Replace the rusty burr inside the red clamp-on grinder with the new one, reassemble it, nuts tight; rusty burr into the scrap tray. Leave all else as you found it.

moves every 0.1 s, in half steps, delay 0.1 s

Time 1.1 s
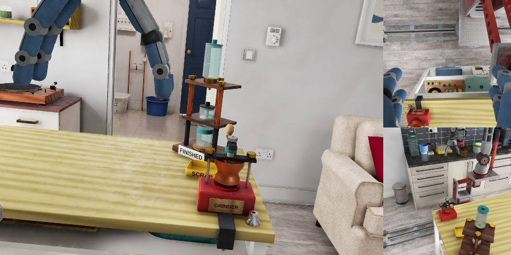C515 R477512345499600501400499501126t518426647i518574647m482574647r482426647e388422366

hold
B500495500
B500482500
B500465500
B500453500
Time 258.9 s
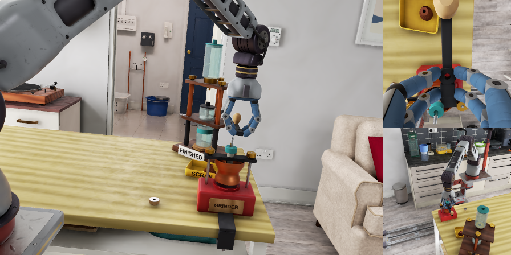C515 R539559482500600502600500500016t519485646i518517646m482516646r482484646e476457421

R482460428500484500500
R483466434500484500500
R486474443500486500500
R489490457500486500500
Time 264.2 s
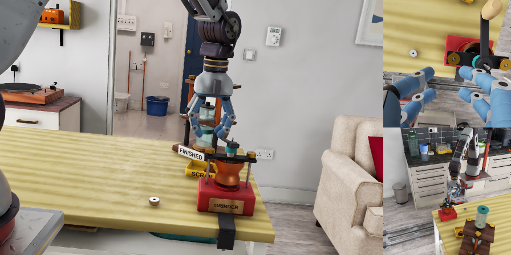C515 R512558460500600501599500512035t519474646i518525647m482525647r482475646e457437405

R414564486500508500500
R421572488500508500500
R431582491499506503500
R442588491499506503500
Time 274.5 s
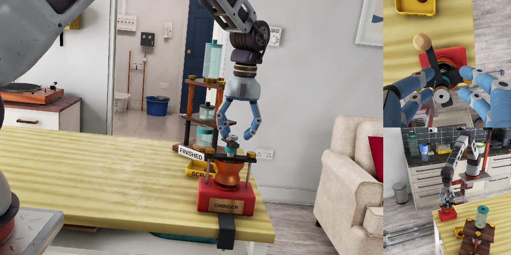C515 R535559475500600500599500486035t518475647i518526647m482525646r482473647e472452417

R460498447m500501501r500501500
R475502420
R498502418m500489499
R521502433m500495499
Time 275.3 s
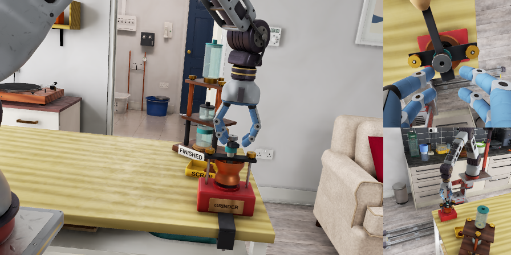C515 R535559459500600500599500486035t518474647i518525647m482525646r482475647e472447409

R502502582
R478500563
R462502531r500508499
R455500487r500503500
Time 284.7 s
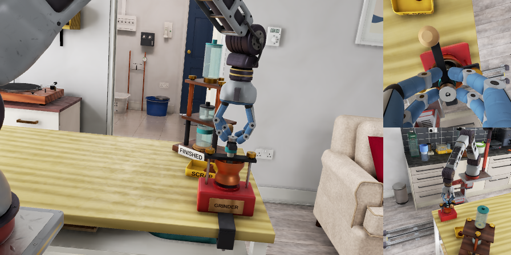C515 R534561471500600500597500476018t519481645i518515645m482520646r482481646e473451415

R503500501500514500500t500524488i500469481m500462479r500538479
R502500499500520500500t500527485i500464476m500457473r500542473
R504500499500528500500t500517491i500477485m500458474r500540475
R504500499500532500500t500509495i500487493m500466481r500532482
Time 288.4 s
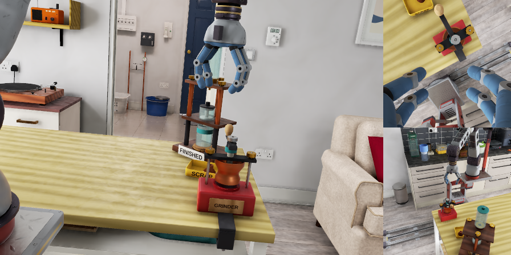C515 R521526457500600500588500452059t518462646i518538647m482538647r482462647e453433397

hold
hold
hold
hold
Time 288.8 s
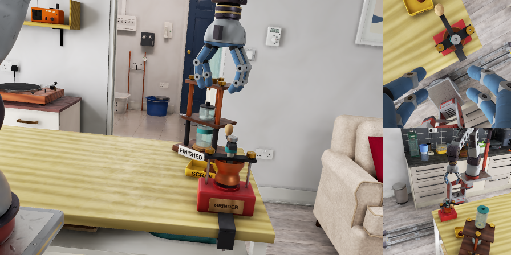C515 R521526457500600500588500452059t518462646i518538647m482538647r482462647e453433397

hold
hold
hold
hold
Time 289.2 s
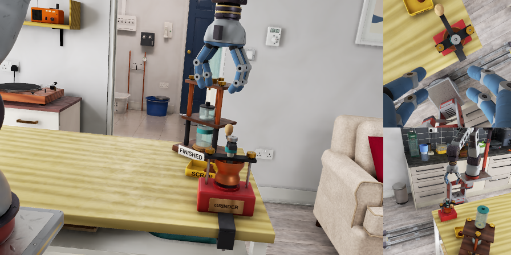C515 R521526457500600500588500452059t518462646i518538647m482538647r482462647e453433397

done
